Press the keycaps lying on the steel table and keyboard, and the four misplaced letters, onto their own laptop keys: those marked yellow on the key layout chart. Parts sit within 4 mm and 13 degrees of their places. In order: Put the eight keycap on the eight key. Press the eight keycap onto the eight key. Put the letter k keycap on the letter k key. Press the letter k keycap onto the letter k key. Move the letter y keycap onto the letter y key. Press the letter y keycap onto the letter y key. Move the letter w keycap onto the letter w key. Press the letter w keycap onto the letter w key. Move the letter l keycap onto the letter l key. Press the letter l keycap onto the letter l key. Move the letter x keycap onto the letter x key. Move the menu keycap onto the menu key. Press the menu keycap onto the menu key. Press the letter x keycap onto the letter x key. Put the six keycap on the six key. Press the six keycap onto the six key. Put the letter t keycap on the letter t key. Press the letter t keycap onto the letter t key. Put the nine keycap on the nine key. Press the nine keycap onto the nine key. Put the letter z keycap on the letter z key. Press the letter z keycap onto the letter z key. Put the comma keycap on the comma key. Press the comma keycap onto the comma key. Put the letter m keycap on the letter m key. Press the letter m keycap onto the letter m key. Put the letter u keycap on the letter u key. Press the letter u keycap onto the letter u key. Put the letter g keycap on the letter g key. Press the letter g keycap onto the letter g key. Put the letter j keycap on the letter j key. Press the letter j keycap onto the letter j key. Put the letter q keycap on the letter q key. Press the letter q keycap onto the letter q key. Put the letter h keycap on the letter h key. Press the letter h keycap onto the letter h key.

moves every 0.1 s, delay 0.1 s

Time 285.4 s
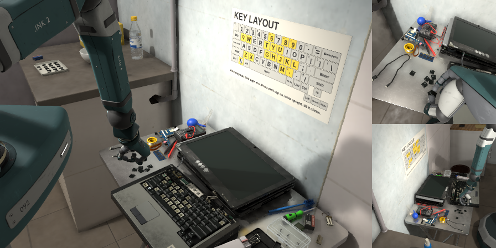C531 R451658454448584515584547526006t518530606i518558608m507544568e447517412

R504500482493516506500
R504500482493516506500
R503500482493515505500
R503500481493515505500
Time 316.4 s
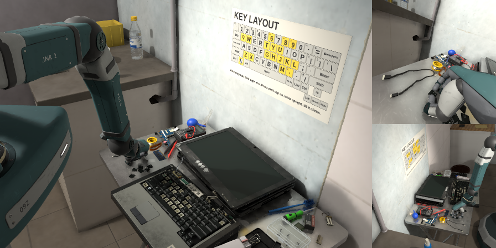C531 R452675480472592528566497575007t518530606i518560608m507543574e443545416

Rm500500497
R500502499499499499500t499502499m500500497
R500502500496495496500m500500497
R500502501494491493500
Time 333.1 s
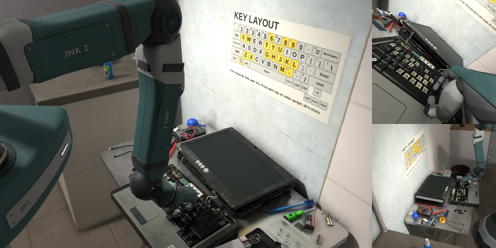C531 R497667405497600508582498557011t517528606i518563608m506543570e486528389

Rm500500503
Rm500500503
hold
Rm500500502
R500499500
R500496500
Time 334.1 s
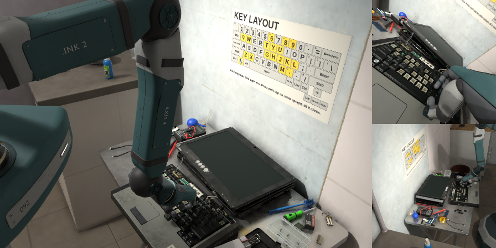C531 R495665404493600506582502556014t517527606i517568608m506543574e485525389

R499500499499500501500
hold
hold
hold
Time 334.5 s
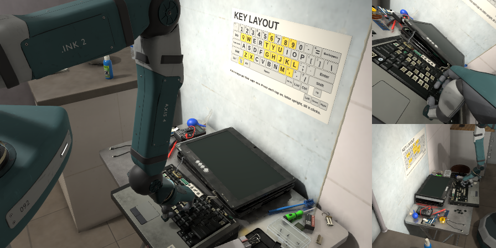C531 R494665403491599504582506556014t517527606i517568608m506543574e485524388

R497503499
R495506498
R496505499
R499503500
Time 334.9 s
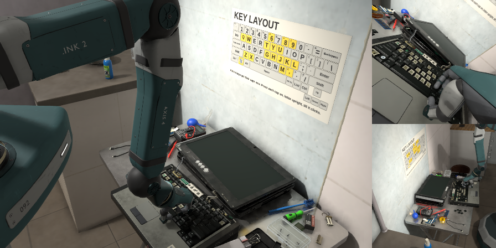C531 R492667402490599504582506556014t517527606i517568608m506543574e485526389

hold
R500501500
R499501500500500500500
hold
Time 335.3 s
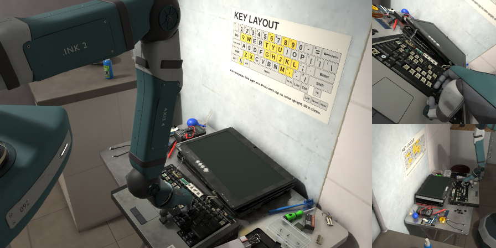C531 R492667402490599504582506556014t517527606i517568608m506543574e485526389

R500501499
hold
R500501500
hold
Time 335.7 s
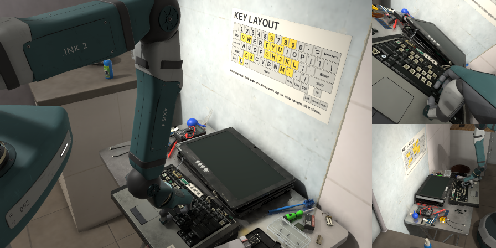C531 R492668402491599504582506556014t517527606i517568608m506543574e485527389

hold
R499499500
R500496500
R503494500i500499499
R505494501
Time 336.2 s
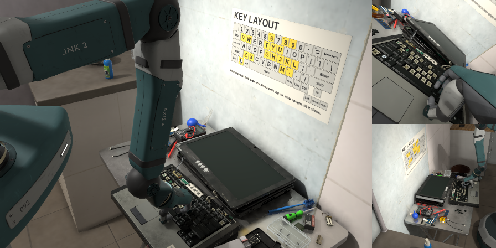C531 R492667402490599504582506556014t517527606i517568608m506543574e485526389

hold
R501499500i500500501
hold
hold
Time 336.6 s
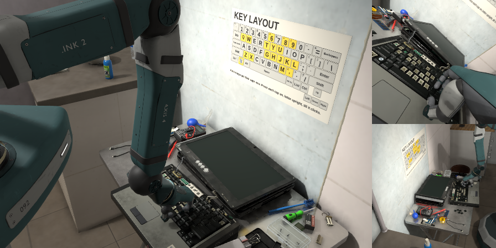C531 R493665402491599504582506556014t517527606i517568608m506543574e485524389

hold
R499478502t498489502i498511500
R497458506t497485510i498516510
R492457514500497501500t497484511
R487466524500495502500i500507507
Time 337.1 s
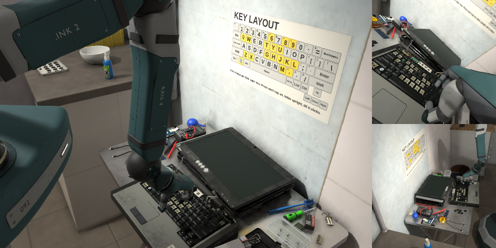C531 R492654404490599504582506557031t515516612i515580614m506543574e483515388

R481480535500493503500i500504503
R477493542500492504500t500498501i500502501
R476499545500492504500
R475500546500492503500t501499500
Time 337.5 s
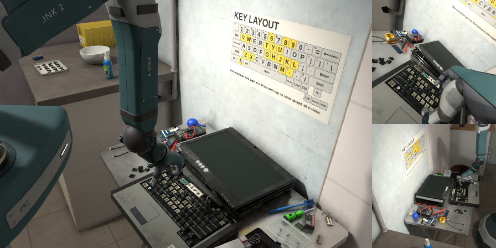C531 R484647420485599503575509566041t514508618i515586619m506543574e472504393

R474500545500493503500
R474499545500494504500
R474499546500494503500
R475502544500494503500
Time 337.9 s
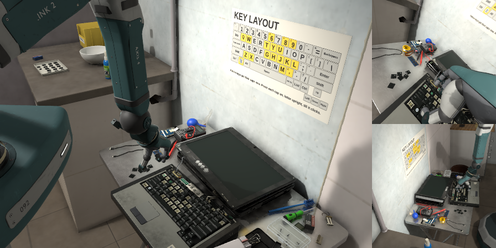C531 R474647439480598500567513573042t515508618i515586619m506543574e461505401

R477514539499496503500
R481527532499497502500
R487538523500498501500
R491542514501499501500
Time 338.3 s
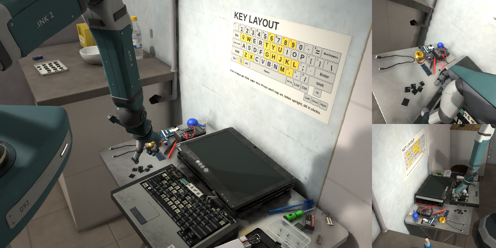C531 R465655455476597497562517577042t515508618i515586619m506543574e453513408

R495527507
R499509502
R500501499
R500500499500500500500
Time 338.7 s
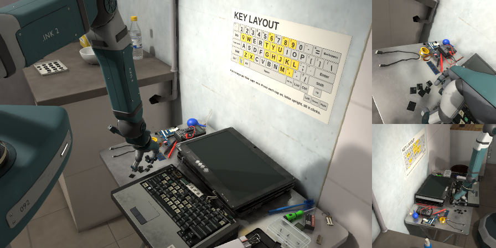C531 R463664458476597498561517577042t515508618i515586619m506543574e452525412

hold
hold
hold
R500504499
R500507499
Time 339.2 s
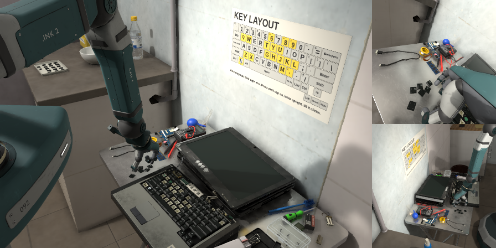C531 R463665458476597498561517577042t515508618i515586619m506543574e452525412

R500508500
R500508500
R500508500
R499507502500499500500
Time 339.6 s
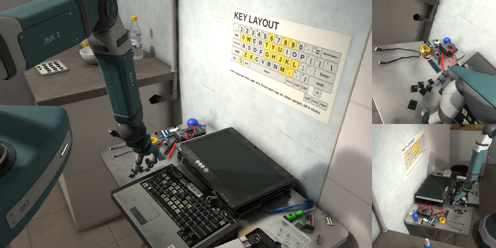C531 R463668458476597497561517577042t515508618i515586619m506543574e452528412

R497504504
R496501506500499500500
R496499508500498500500
R496500508
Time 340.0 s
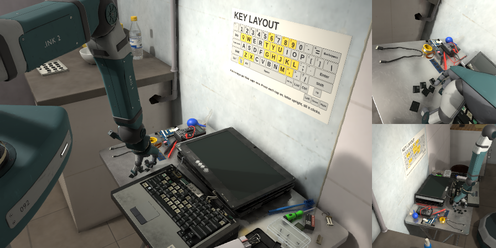C531 R462670460476597497560517578042t515508618i515586619m506543574e452530413

R495500508500498500500
R495499508
hold
R499500501
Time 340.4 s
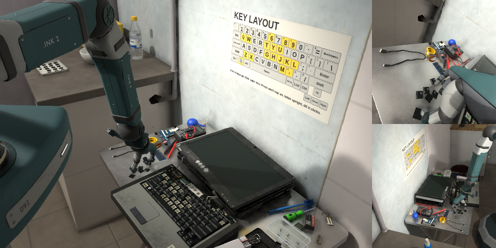C531 R460670463476597496558518580042t515508618i515586619m506543574e450531413

hold
hold
R502500501
R504500502
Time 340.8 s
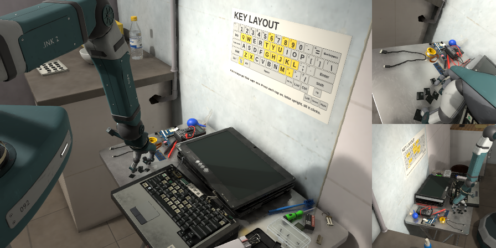C531 R460670463476597496558518580042t515508618i515586619m506543574e450531413

R501500504
R497499507501499500500
R495499508
R495500508500498500500
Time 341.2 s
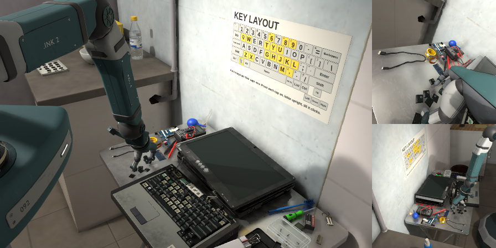C531 R460670465476597497558517580042t515508618i515586619m506543574e449532414

R495500508
R495499507500499500500
R497493503
R500488500
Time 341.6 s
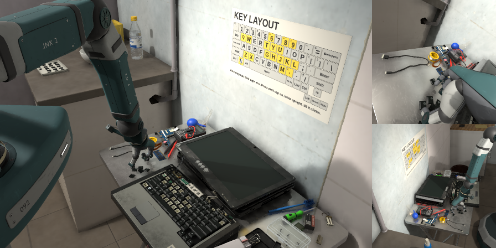C531 R458670469476597496556517581042t515508618i515586619m506543574e448533414

R501491499
hold
hold
R504503508
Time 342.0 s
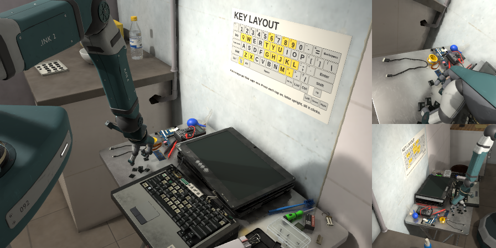C531 R458666469476597496556517581042t515508618i515586619m506543574e448529414

R508506515500501500500
R507508511
R503507504
R501504500
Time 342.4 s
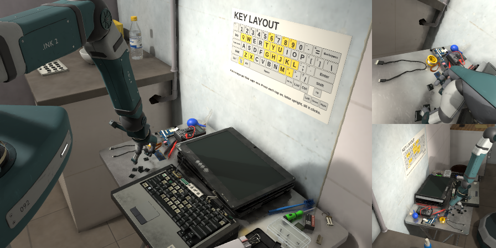C531 R460669473476597496556517581042t515508618i515586619m506543574e448534414

hold
hold
R500500500
R499500500
R496500498500499500500
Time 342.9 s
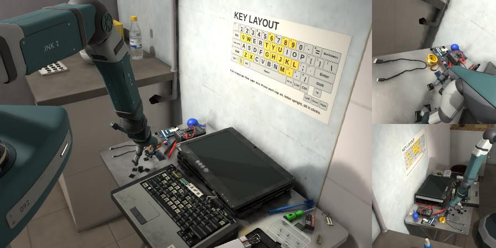C531 R461670473476597496556517581042t515508618i515586619m506543574e448535414

R493500496
R492499496500499500500
R492499497500499500500
R491500497500498500500
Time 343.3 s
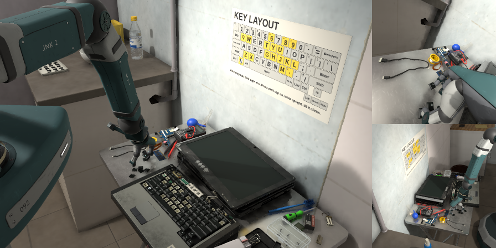C531 R458670472476597496555517581042t515508618i515586619m506543574e447534415

R492499497
R496493498
R500488500
R501491500
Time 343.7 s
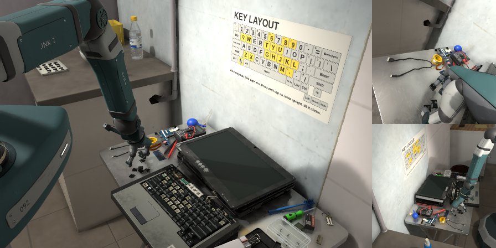C531 R455669471476597496554517582042t515508618i515586619m506543574e446532415

R500496500
hold
hold
R506501503507505500500t500503497i500496493
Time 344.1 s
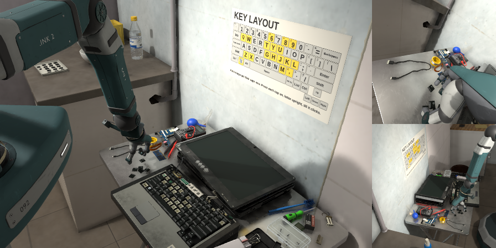C531 R455666471476597496554517582042t515508618i515586619m506543574e446530415

R512502506515510501500t501512489i501488489
R514502506517511501500t501512489
R513502506517510501500t501510492i501490495
R508502503511506501500t501507497i501493498
